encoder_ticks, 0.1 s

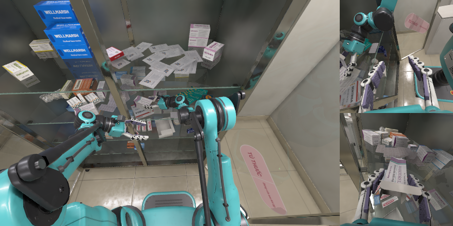R joints -8 47 142 63 58 105, 690 116 65, 40 83 -39, 90 -44 0, 69. L joints 22 6 135 53 98 84, 417 114 147, 16 -78 -60, -98 -21 0, 70. Torso joints 171. Camera 51 -2 737, 63 -3 -78, -4 -100 0
1952,2582,3663,2764,2713,3239,69,2293,2119,3589,2650,3160,3005,70,171

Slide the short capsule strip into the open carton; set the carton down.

1942,2594,3658,2762,2703,3242,69,2293,2119,3590,2650,3160,3005,69,171
